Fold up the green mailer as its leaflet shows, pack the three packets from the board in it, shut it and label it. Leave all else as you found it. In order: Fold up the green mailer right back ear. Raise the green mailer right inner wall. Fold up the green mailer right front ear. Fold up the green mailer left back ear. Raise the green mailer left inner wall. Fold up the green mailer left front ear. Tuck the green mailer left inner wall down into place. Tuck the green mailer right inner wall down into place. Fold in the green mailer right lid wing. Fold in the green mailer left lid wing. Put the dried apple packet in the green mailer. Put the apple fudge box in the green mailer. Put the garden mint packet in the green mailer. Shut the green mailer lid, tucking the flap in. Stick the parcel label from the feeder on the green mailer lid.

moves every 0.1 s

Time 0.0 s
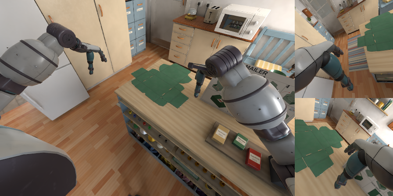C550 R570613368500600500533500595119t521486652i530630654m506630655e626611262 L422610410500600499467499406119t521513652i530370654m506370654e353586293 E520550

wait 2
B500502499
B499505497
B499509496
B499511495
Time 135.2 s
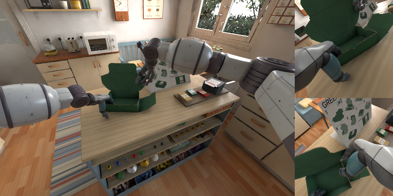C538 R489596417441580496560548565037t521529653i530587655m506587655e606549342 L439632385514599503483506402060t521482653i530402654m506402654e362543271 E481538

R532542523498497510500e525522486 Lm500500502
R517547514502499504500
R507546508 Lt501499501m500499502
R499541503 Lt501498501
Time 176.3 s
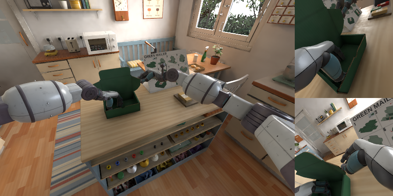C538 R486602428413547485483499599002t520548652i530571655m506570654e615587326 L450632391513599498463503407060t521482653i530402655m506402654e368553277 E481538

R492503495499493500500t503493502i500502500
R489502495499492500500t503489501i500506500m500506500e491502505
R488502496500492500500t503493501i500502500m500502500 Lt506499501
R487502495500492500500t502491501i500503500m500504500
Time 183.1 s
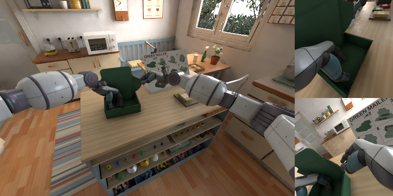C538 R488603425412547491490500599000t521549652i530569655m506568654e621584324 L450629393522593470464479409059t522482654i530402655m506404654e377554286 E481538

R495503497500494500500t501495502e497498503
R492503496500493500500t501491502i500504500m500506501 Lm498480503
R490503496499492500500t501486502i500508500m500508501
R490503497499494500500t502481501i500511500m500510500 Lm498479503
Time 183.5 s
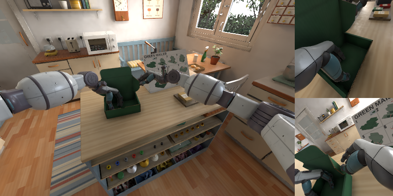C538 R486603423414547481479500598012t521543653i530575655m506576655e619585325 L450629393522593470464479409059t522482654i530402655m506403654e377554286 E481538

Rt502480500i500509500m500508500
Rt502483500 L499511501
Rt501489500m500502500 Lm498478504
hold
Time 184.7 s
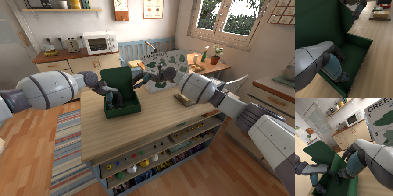C538 R478602419418547468464500593041t521525653i530586655m506587655e610589329 L450629393522593470464479409059t522482654i530402655m506403654e377554286 E481538

R484503500500495500500t500504500m500498500
R485503501m500499500
R487503501t501508499i500497499m500498499 Lm498475503
R487503502t501507499i500496499e494497504
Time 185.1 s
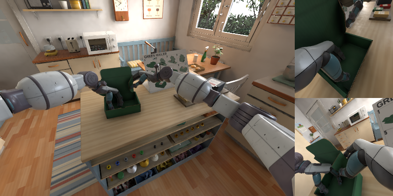C538 R472602418419547465461500592033t521530653i530583654m506585654e605590331 L450629393522593470464479409059t522482654i530402655m506403654e377554286 E481538

R489503503t501506499m500498499
R490503504i500498500m500498500 Lm497474503
R491504505
R491503506i500499500
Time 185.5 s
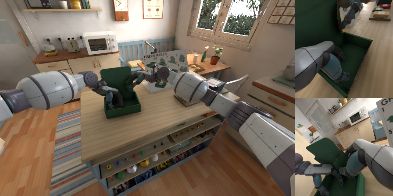C538 R469603419419547465461500592027t521534652i530581654m506583654e603590332 L450629393522593470464479409059t522482654i530402655m506402654e377554286 E481538

R492503506t501502500i500498500m500499500
R493503505t501503500i500498500m500498500
R496503505t501504500i500497500m500498500
Rt501505499i500497499m500497500 Lm498474503
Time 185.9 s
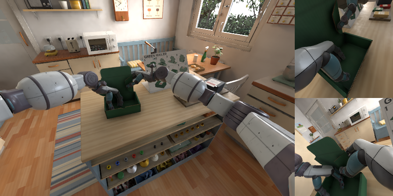C538 R467603420419547466461500592023t522536652i530578654m506581654e600590333 L450629393522593470464479409059t522482654i530402655m506402654e377554286 E481538

Rt501506499i500496499m500497500
R499503503t501507498i500496499m500497499
Rt500506499
Ri500497500m500498500
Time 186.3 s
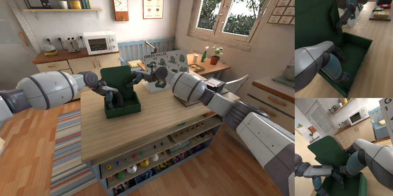C538 R467603420419547466461500592015t522540652i530575653m506577653e600590333 L450629393522593470464479409059t522482654i530402655m506402654e377554286 E481538

hold
Rt500505499i500497499m500498500 Lm497473503
Rt500506499i500496499m500498500
Rm500498500
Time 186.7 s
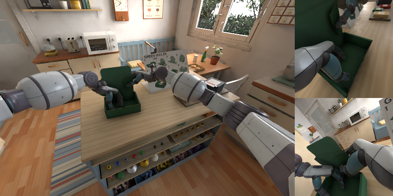C538 R467603420419547466461500592011t522543652i530572653m506575653e600590333 L450629393522593470464479409060t522482654i530402655m506402654e377554286 E481538

Rm500498500
Rt501505499i500496499m500498499
Rm500498500
Rt500505499i500496499m500498500
Rt500506498i499495499m500498500
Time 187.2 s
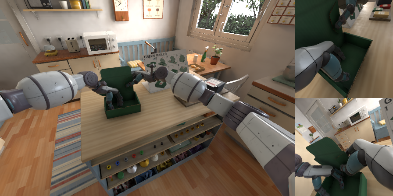C538 R467603420419547466461500592006t522545652i530571653m506572653e600590333 L450629393522593470464479409060t522482654i530402655m506402654e377554286 E481538

R499503505t501513496i499491498m500496499
R499503506500499500500t502515494i499490496m500496498
Rt502518494i500488496m500495498
R499503504
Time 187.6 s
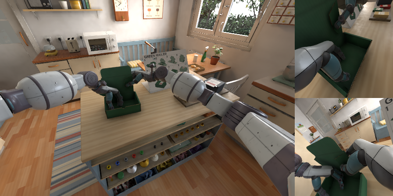C538 R466603421419547465460499592004t522545651i529570653m506570653e599590333 L450629393523593470464479409060t522482654i530402655m506401655e377554286 E481538

Ri500488496
Rt502518494i499487495m501496499
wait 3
Lm498475503e504511502
Le504523500
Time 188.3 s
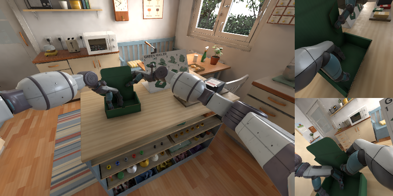C538 R466603421419547465460499592004t522545652i529570653m506570653e599590333 L450629393523593470464479409060t522482654i530402655m506401655e377555286 E481538

Lm498475502e505532498
Le506534498
Lm497476502e508534498
Le510535499
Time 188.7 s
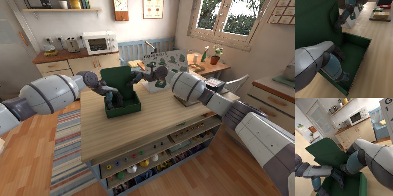C538 R466602421419547465460499592004t522545652i529569653m506570653e599590333 L450629393523593470464479409061t522482654i530402655m506399655e378566284 E481538

Lm497478502e511534498
Lm498479502e513533499
L500513501e514531499
Le512522501
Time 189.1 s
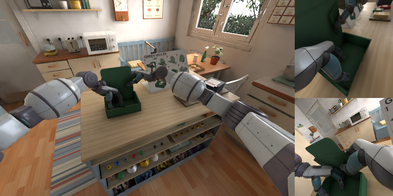C538 R466603421419547465460499592004t522545652i529569653m506570653e599590333 L450629393523593470464479409061t522482654i530402655m506399655e381578282 E481538

Lm498480503
Lm498481503
R499503503
hold
Lm498482503
R500503502t502516495i501489496
R501503502t501512496i500491497m500497499 Lm498483503
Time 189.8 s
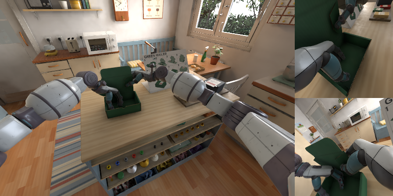C538 R467603420419547465460499592004t522545652i530569653m506570653e600590333 L450629393523593470464479409061t522482654i530402655m506400655e382580282 E481538

R502503501t500505499i500497499m500499500
R503503501t500500499i499500500m500499500
R505503501t500500499i499500500m500500499 Lm498484503
R508503500m500499499
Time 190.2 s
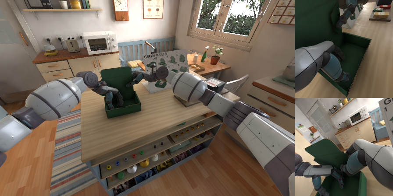C538 R468603420419547465460499592008t521544652i529572654m506573654e601590333 L450629393523593470464480409061t522482654i530402655m506400655e382580282 E481538

R513502501t500501500
R517502502t500499500i500499499m500499499 Lm498485503
R521502504499502500500t500495500i500502498m500502498
R525502505499504500500t500497501i501500499m500499498 L499511500t500499500i500502500m499492502
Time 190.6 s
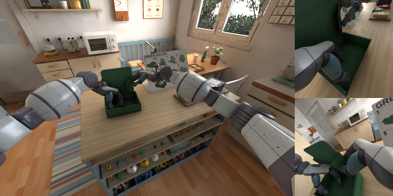C538 R474602420418547467462500592017t521540652i529577654m506578655e605590331 L450629393522593471464480409061t522482654i530402655m506399655e382580282 E481538

R536502511499505499500t500495501i501502499m500501498e525493490 L500504499497499500500t500497500i500503500m500503501
R545503513500506499500t500495501i501502499m500501498e529490488 L502494497501498501500t500493499i500504500m500502500
R543504496502505493500t500494500i501506499m500505499 L505475490505496503500t501483497i500510498m500507499
R533504471505502486500i500505501m500505501 L507456482510494504500t502470493i500519496m500512497
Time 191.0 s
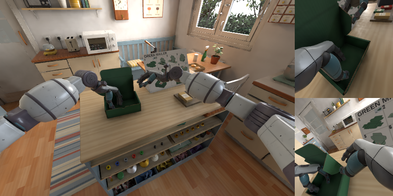C538 R490604419419552473469500595027t521534653i530581653m506581653e617586324 L451623389520595478468485406042t522470652i530411654m506404654e378579277 E481538

R525503453506500482500 L503450471512487502500t503466491i499523495m500514497
R520505449506500480500 L495458463511479497500t499510503i500496502m500499501
R505508452507498477500 L480471469509475491500t498518505i500491503m500498502e463501454
R487508456508497474500 L467482480507474487500t498516505i501493503m500500502e467506453
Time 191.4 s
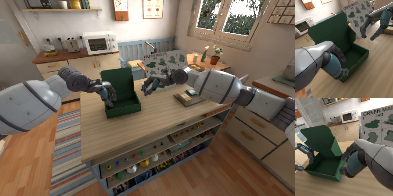C538 R497607403434572479469499595030t521533653i530583655m506583654e632574319 L449608380526596498492500400032t522465652i530415654m506409654e364577264 E481538

R468508461509495473500 L453492492505473485500t499499501i500503500e473510454
R457505466510495472500 L446498498503473484500i500504500m500505500e479512457
R451503468510494472500 L444499502503473483500t500495500i500504500m500505500e483512460
R449504470510494472500 L446500504504474483500t500496500i500503500m500505500e487513464
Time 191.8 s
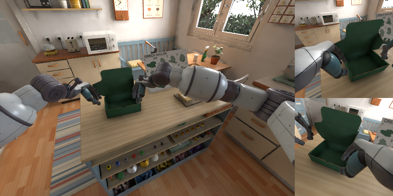C538 R482610386471595489461499592030t521533653i530583655m506583654e621571328 L428604379546587520535503406025t522463653i530419654m506415654e355580246 E481538

R450508485508491477500 L452500514506479482500t500497500i500504500m500505500e493515472
R451512505505489483500 L458500526508485481500t500497500i500504500m500505500e500517483
R458520520500488489500 L467503538510491479500t500497500i500504500m500505500e507519496
R466527525497489492500 L474505546512495479500t500497500i500504500m500505500e512521506
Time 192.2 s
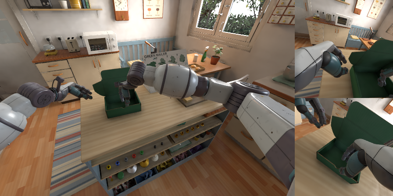C538 R466615388492599492450503587030t521533653i530583655m506583654e597571341 L414604389560571537551501414017t522460653i530424654m506421655e355587239 E481538

R479532523494493495500 L478504550513497479500t500497500i500504500m500505500e516521515
R489540518492497497500 L480503548512497480500t500497500i500504500m500505500e519520520
R496547512493500498500t502509500 L485505535508497486500t500496500i500504500m500505500e514515515
R498553508497501499500t502514500 L492506520504498494500i500504500m500505500
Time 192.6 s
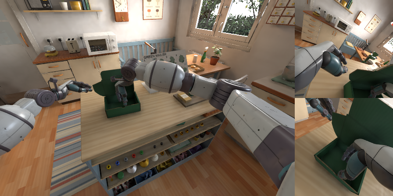C537 R459619396500598478445519581046t520516654i530583655m506583654e582570347 L405603408574547548555500416006t522455653i530429654m506428655e360593248 E481538

R500557504500501500500t502520499 Lt499496500i500504500m500505500
R499504505500500500500t501526498i500504500m500504500e501499500 L499504504499500500500t499496500i500505500m500505500
Lt500496500i500505500m500505500
Rt499501499 L501494501t500496500m500504500
